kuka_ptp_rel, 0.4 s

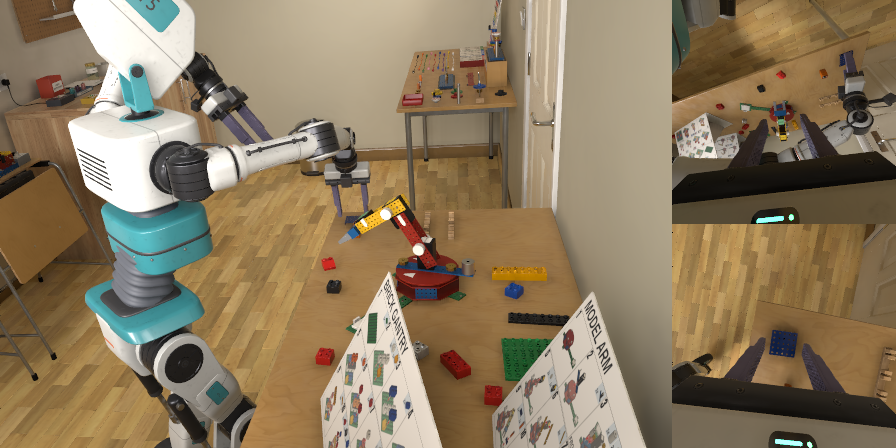R joints 90 10 -112 56 -78 57 2, 628 -50 840, 19 17 -97, 67 -74 0, 69. L joints 139 28 -103 127 109 -42 38, 334 -70 1139, 28 -56 -78, 89 46 -1, 60. Torso joints 364. Base. Camera -475 -1376 1607, 56 72 -42, 75 -65 -10

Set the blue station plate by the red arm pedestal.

R: PTP_REL {A1 0.04, A2 0.00, A3 0.00, A4 0.05, A5 -0.01, A6 0.03, A7 0.05}
L: PTP_REL {A1 1.70, A2 5.40, A3 3.02, A4 0.51, A5 6.90, A6 -6.03, A7 -5.26}
